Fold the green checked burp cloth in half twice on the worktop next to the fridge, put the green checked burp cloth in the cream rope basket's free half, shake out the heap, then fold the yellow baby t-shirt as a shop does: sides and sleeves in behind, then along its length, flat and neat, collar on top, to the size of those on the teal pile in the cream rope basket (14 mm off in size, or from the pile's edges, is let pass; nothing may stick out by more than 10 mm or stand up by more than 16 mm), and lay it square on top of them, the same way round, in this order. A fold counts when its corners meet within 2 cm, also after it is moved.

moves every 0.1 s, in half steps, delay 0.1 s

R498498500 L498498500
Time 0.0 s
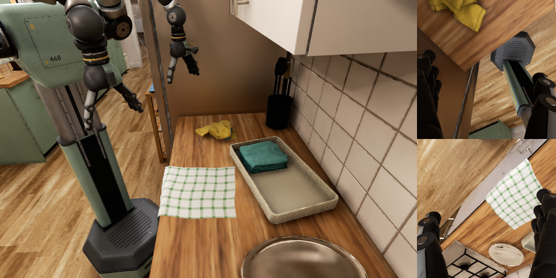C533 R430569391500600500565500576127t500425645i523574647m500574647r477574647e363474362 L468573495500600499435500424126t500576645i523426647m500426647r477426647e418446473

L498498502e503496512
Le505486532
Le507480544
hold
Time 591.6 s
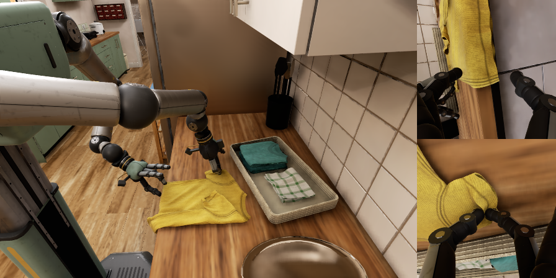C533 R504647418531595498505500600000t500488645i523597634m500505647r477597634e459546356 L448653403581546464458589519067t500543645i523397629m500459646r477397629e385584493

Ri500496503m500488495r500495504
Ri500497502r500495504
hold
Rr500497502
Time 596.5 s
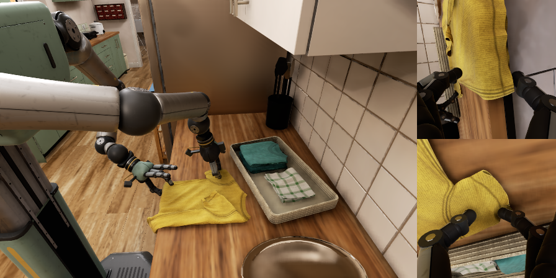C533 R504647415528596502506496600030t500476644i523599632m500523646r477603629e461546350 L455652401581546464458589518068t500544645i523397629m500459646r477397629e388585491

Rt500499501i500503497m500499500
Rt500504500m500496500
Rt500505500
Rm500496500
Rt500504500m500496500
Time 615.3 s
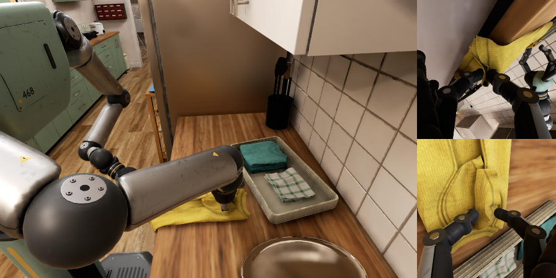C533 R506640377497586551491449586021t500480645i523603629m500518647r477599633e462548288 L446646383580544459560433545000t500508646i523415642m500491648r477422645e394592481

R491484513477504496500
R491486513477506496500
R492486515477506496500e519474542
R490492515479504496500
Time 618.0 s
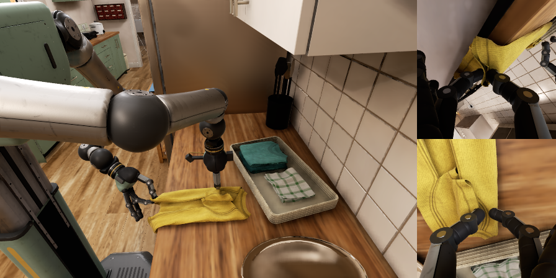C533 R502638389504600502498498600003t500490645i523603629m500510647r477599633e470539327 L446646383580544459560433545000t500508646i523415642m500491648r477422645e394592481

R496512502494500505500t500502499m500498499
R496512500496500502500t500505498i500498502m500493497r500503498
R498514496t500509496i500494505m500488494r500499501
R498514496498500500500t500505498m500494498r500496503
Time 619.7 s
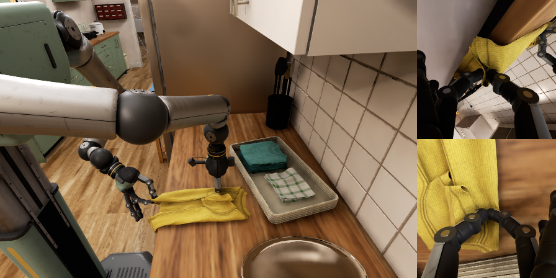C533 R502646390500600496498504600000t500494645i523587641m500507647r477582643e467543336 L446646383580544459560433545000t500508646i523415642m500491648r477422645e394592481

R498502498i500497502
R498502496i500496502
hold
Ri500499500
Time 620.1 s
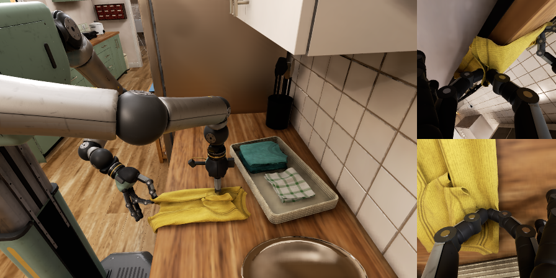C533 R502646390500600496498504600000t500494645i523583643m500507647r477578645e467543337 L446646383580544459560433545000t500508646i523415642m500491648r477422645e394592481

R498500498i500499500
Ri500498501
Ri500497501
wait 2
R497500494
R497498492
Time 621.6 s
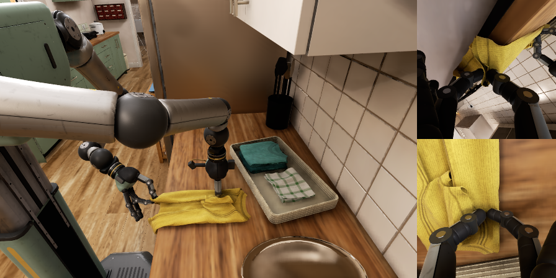C533 R502646388500600496498504600002t500489644i523599633m500509646r477602630e468543334 L446646383580544459560433545000t500508646i523415642m500491648r477422645e394592481

R497498492t500489501m500510501
R497498492t500493501m500506500
R497500492t500491501i500503497m500504500
R499498492t500493501m500501500
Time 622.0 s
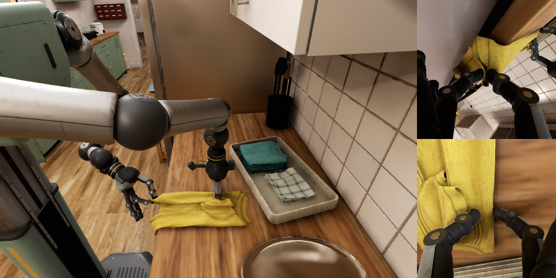C533 R502646387500600496498504600019t500481645i523601631m500517647r477602629e468543332 L446646383580544459560433545000t500508646i523415642m500491648r477422645e394592481

R499498492t500490500m500504500
R497498490t500493500i500503497m500502500
R497500490498500500500t500492499m500505500
Rm500503500
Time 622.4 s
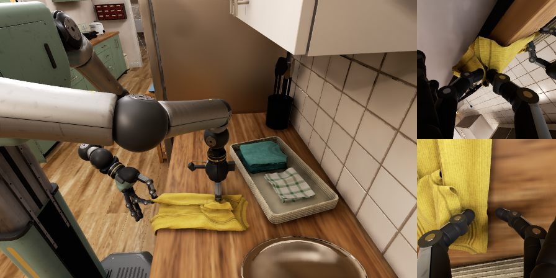C533 R502646385500600496498504600029t500473645i523600631m500520647r477602629e468543331 L446646384580544459560433545000t500508646i523415642m500491648r477422645e394592481

R497498494t500493499m500506500
R497498492m500504500
R499498490t500493500m500507500
R499498492t500495500m500505500
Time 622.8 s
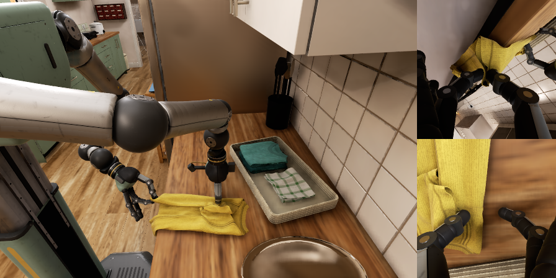C533 R502646384500600495498505600041t500467644i523600631m500525647r477602629e468543331 L446646384580544459560433545000t500508646i523415642m500491648r477422645e394592481

R497496492t500493500m500507500
R497496492t500496500m500504500
R497498492m500506500
R497498492t500501501
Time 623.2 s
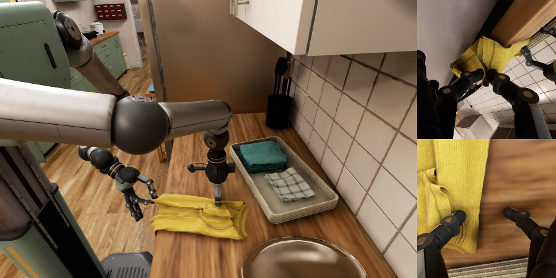C533 R502646383500600495498505600053t500461644i523600631m500531647r477602629e469543329 L446646383580544459560433545000t500508646i523415642m500491648r477422645e394592481

R497498492t500498501m500506500
R499498492t500500501m500503500
R499498492t500496500m500505500
R497498492t500499500m500502500
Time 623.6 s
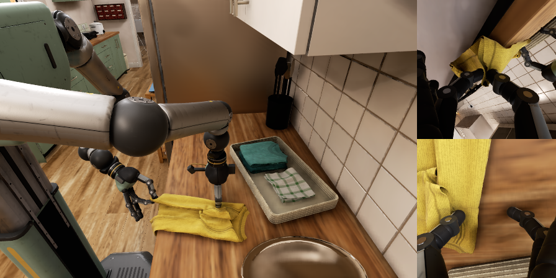C533 R502646381500600495498505600059t500461645i523600631m500537647r477602629e469543328 L446646383580544459560433545000t500508646i523415642m500491648r477422645e394592481

R497498492t500496500m500505500
R497498492t500499500m500502500
R499498492t500495500m500504500
R499498492t500498500m500501500
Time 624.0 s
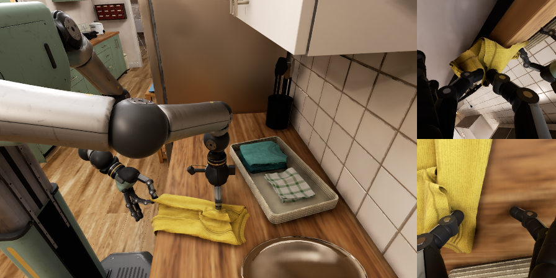C533 R502646380500600495498505600065t500459645i523600631m500541647r477602629e469543327 L446646383580544459560433545000t500508646i523415642m500491648r477422645e394592481

Rt500495500m500504500
Rt500493500m500507500
Rt500491500m500509500
hold
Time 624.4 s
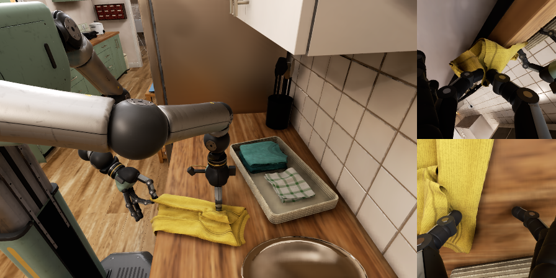C533 R502646379500600495498505600072t500455645i523600631m500544647r477602629e469543326 L446646383580544459560433545000t500508646i523415642m500491648r477422645e394592481

hold
hold
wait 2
R498496498
R498492498
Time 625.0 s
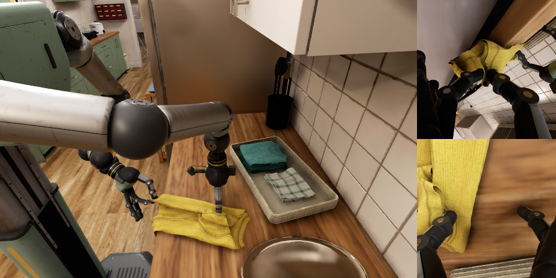C533 R502646380500600495498505600085t500448645i523600631m500551647r477602629e469543326 L446646383580544459560433545000t500508646i523415642m500491648r477422645e394592481

R498486498
R498482498498500500500
R498478498
R498476498
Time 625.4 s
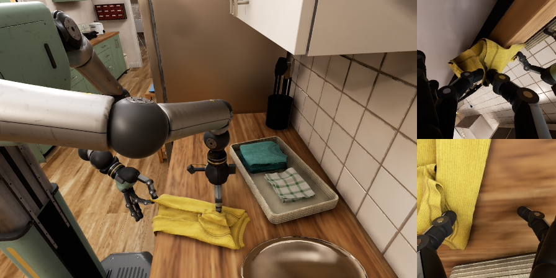C533 R502644379500600495498505600085t500448645i523600631m500551647r477602629e469541326 L446646383580544459560433545000t500508646i523415642m500491648r477422645e394592481

R498478496
R496484498
R496490498
hold
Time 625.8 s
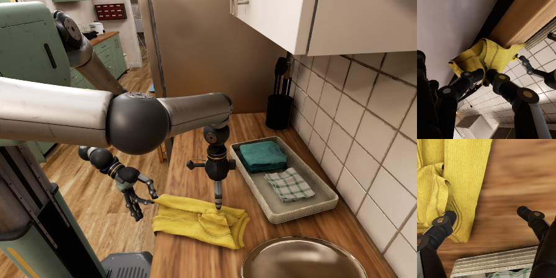C533 R502640379500600494498506600085t500448645i523600631m500551647r477602629e470539325 L446646383580544459560433545000t500508646i523415642m500491648r477422645e394592481

hold
hold
R498498498500496500500t500506500i500502498m500497500
R498498498500492500500t500507500m500496500
R500496496500488500500
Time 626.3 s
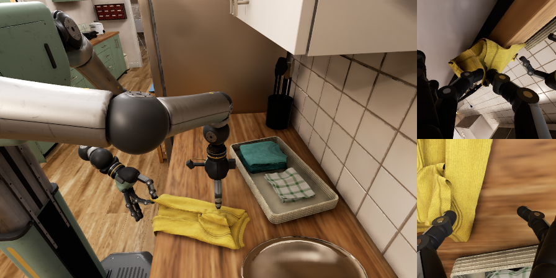C533 R502639379499600494497506600084t500449645i523600631m500550647r477602629e470539325 L446646383580544459560433545000t500508646i523415642m500491648r477422645e394592481

R500494496500484500500t500502500m500496500
R499494494500476502500i500503497m500496500
R497492494500470502500t500501500m500496500
R499492494500468502500m500496500
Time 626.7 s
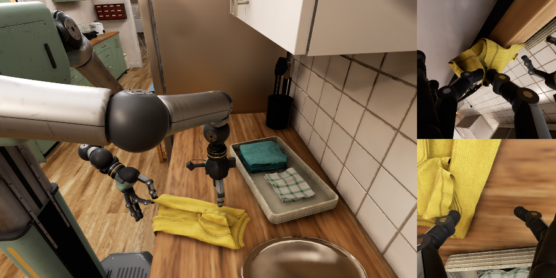C533 R502639379499600494484506598075t500453645i523599632m500546647r477602629e470538324 L446646383580544459560433545000t500508646i523415642m500491648r477422645e394592481

R499492492500468502500t500503500m500495500
R499494492498466502500t500503500m500495500
R499494492498466502500t500504500m500495500e503482508
R499492494500466502500t500504500m500495500e505474508
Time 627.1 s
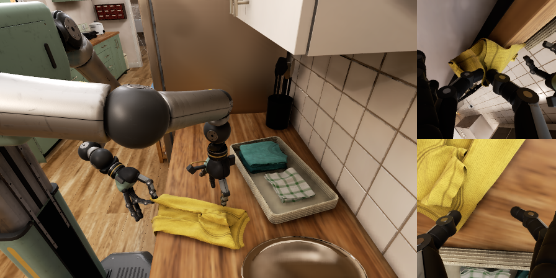C533 R503637378499600494460506591068t500455645i523599632m500541647r477602629e471535324 L446646383580544459560433545000t500508646i523415642m500491648r477422645e394592481

R497492494500466502500t500505500m500495500e505474508
R497494492500466502500t500505500m500495500e505480508
R497496492500466502500t500505500m500495500e502484504
R499496492500468502500t500505500m500495500
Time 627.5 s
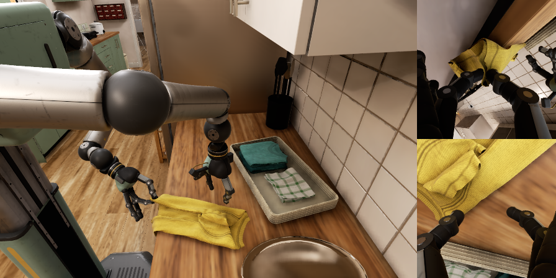C533 R503636377499600493438505578058t500460645i523599632m500535647r477602629e472530325 L446646383580544459560433545000t500508646i523415642m500491648r477422645e394592481

R499496494498468502500t500505500m500494500
R499496494498466502500t500505500m500494500
R497496494500466502500t500505500m500494500
R497498492500466502500t500505500m500494500
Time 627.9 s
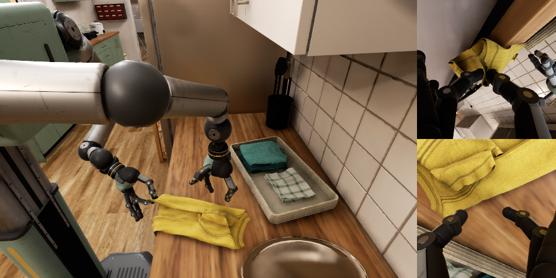C533 R503636376499600492420504560047t500465645i523599632m500529647r477602629e472527326 L446646383580544459560433545000t500508646i523415642m500491648r477422645e394592481

R499498492498464504500t500505500m500494500
R499498492498462504500t500505500m500494500
R499498492499464506500t500505500m500494500
R499500492499462506500t500506500m500494500
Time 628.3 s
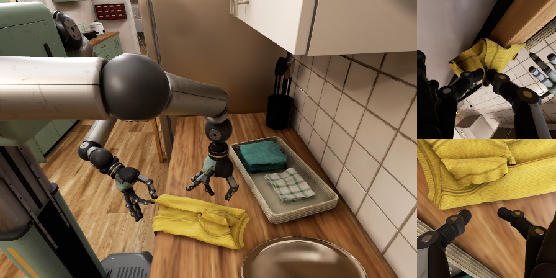C533 R503635375499600491407502536035t500470645i523599632m500522647r477602629e472525326 L446646383580544459560433545000t500508646i523415642m500491648r477422645e394592481

R499500494501462506500t500506500m500494500
R499498494500462504500t500506500m500494500
R499498492498462504500t500505500m500494500
R497500492499462506500t500505500m500494500
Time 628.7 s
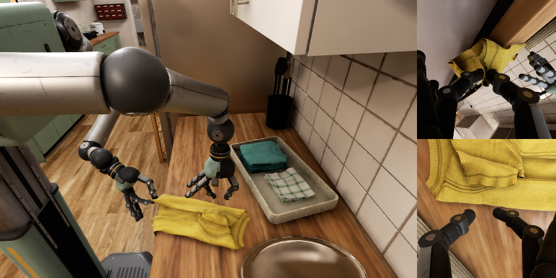C533 R504636373497599490400498508022t500476645i523599632m500516647r477602629e472524328 L446646383580544459560433545000t500508646i523415642m500491648r477422645e394592481

R499502492499462506500t500505500m500494500
R499500492499462506500t500505500m500494500
R499500492499462506500t500505500m500494500
R499500492500462504500t500505500
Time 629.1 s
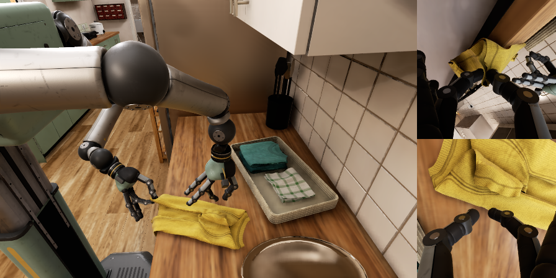C533 R504636372495599487403493479010t500481645i523599632m500509647r477602629e472522330 L446646383580544459560433545000t500508646i523415642m500491648r477422645e394592481

R499500492500462504500t500505500m500497499e500502504
R499500492499462506500t500505500e499510508
R497502492499462506500t500505500e501516506
R497502494498462504500t500505500
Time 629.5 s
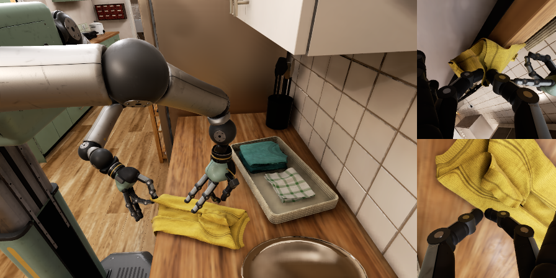C533 R504636371495599485413488452000t500487645i523599632m500504647r477602629e471522332 L446646383580544459560433545000t500508646i523415642m500491648r477422645e394592481

R499500494498464504500t500506500
R499500494499466506500t500502499m500498499e497504510
R499502494501468506500t500504498i500502498m500492497r500498502 Le506498499
R497506494501470506500i500500499m500493498r500496504e499514506
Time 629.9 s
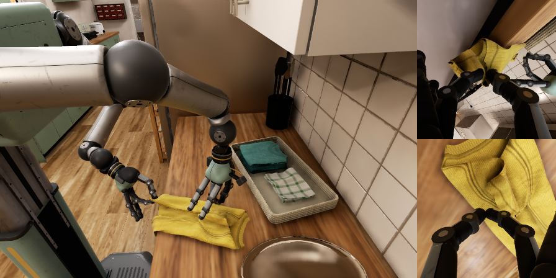C533 R504637370495598483430484430000t500491646i523599632m500506647r477602629e471523333 L446646383580544459560433545000t500508646i523415642m500491648r477422645e394592481

R499508494499472506500i500499501m500494498r500495504 Le504496500
R497516494499474508500i500499500
R499514494499474506500i500500499r500497503e498520516
R500512496499474506500i500500499r500495504e494518515
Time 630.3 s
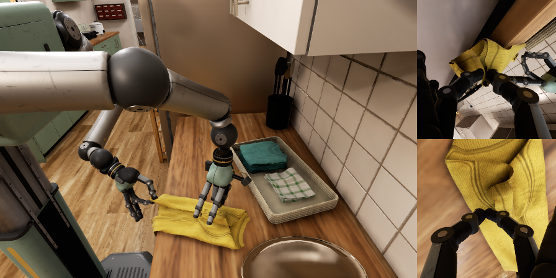C533 R504639369494598481445481418000t500490645i523596635m500504647r477598633e471526335 L445646383580544459560433545000t500508646i523415642m500491648r477422645e395592481

R496514496499476506500i500496503e494516517
R498512496500480504500i500497503r500497502e497514512
R500508496500484502500t500503499i500497503m500495498e497514506
R500506496500488502500i500497502e497514506
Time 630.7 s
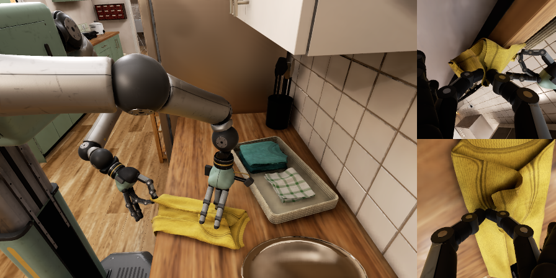C533 R504642368493598479464478409000t500490645i523594636m500504647r477593637e470528337 L446646383580544459560433545000t500508646i523415642m500491648r477422645e395592481

R496504496i500499501r500498501
R496500496500498500500t500504498m500493497
R498498498t500507496i500499501m500488494r500496502
Rt500509496i500499501m500487493r500494504
